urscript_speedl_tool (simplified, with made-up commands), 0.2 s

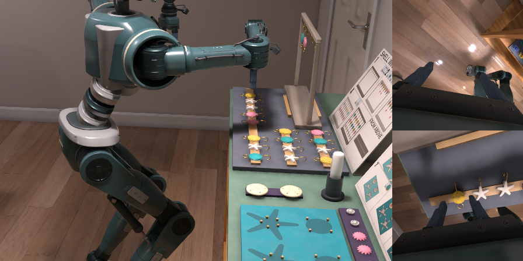R 229 642 1863, 4 100 3, -5 3 -100, 53. L -102 592 2212, 0 100 0, 42 0 -91, 110. Base. Camera 722, 1 41 91, 100 -2 0

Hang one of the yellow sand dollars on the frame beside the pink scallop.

right: speedl(in_tool([-0.018, 0.004, 0.014, 0.00, -0.15, 0.00]), a=5)
right: rq_move(132)
left: speedl(in_tool([0.000, 0.000, 0.000, 0.00, 0.00, 0.00]), a=5)
left: rq_move(0)
set_base([0.000, 0.000, 0.00])
